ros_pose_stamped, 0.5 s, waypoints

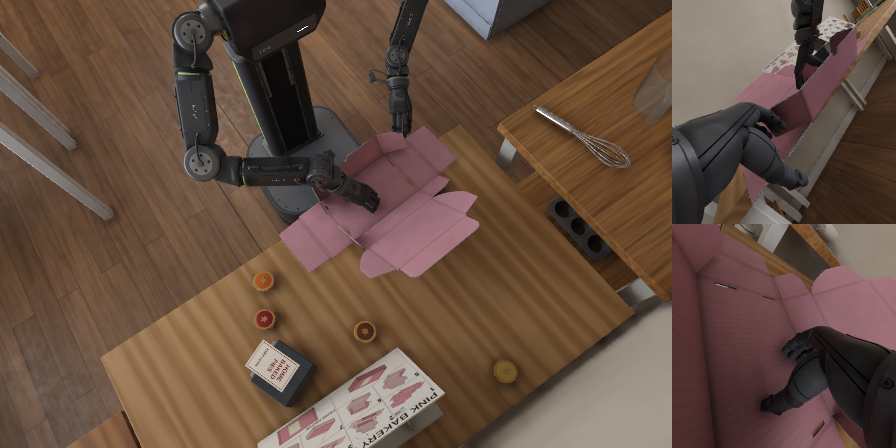R 515 -34 794, 2 1 -100, 68 73 2, 66, tips 11 -1 104, 18 79 105, 4 77 105, -10 79 102, -23 80 90. L 385 178 806, 43 -25 -87, -75 44 -50, 67, tips 13 0 104, 18 -79 105, 7 -80 106, -11 -79 102, -23 -79 90. Base. Camera 1045 -316 2122, -35 13 -93, 53 84 -9
right_pose: {position: {x: 0.5154, y: -0.0337, z: 0.7943}, orientation: {x: 0.367, y: 0.930, z: 0.006, w: 0.006}}
right_gripper: {position: 0.0662}
right_thumb: {thumb_x: 0.0110, thumb_y: -0.0010, thumb_z: 0.1043}
right_index: {index_x: 0.0176, index_y: 0.0785, index_z: 0.1049}
right_middle: {middle_x: 0.0039, middle_y: 0.0771, middle_z: 0.1052}
right_ring: {ring_x: -0.0102, ring_y: 0.0793, ring_z: 0.1023}
right_little: {little_x: -0.0230, little_y: 0.0798, little_z: 0.0895}
left_pose: {position: {x: 0.3848, y: 0.1778, z: 0.8063}, orientation: {x: -0.479, y: 0.839, z: -0.223, w: 0.128}}
left_gripper: {position: 0.0668}
left_thumb: {thumb_x: 0.0128, thumb_y: -0.0002, thumb_z: 0.1043}
left_index: {index_x: 0.0175, index_y: -0.0789, index_z: 0.1055}
left_middle: {middle_x: 0.0073, middle_y: -0.0805, middle_z: 0.1058}
left_ring: {ring_x: -0.0106, ring_y: -0.0788, ring_z: 0.1021}
left_little: {little_x: -0.0230, little_y: -0.0791, little_z: 0.0902}
base: {forward: 0.0000, left: 0.0000, turn_left: 0.000}

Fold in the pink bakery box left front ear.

right_pose: {position: {x: 0.5143, y: -0.0332, z: 0.7836}, orientation: {x: 0.367, y: 0.930, z: -0.001, w: 0.003}}
right_gripper: {position: 0.0646}
right_thumb: {thumb_x: 0.0192, thumb_y: 0.0058, thumb_z: 0.1052}
right_index: {index_x: 0.0177, index_y: 0.0786, index_z: 0.1048}
right_middle: {middle_x: 0.0048, middle_y: 0.0842, middle_z: 0.1062}
right_ring: {ring_x: -0.0102, ring_y: 0.0794, ring_z: 0.1023}
right_little: {little_x: -0.0239, little_y: 0.0801, little_z: 0.0894}
left_pose: {position: {x: 0.4145, y: 0.1242, z: 0.8333}, orientation: {x: -0.475, y: 0.860, z: -0.163, w: 0.092}}
left_gripper: {position: 0.0678}
left_thumb: {thumb_x: 0.0123, thumb_y: -0.0016, thumb_z: 0.1052}
left_index: {index_x: 0.0181, index_y: -0.0777, index_z: 0.1054}
left_middle: {middle_x: 0.0052, middle_y: -0.0800, middle_z: 0.1048}
left_ring: {ring_x: -0.0109, ring_y: -0.0784, ring_z: 0.1028}
left_little: {little_x: -0.0232, little_y: -0.0802, little_z: 0.0896}
base: {forward: 0.0000, left: 0.0001, turn_left: 0.000}
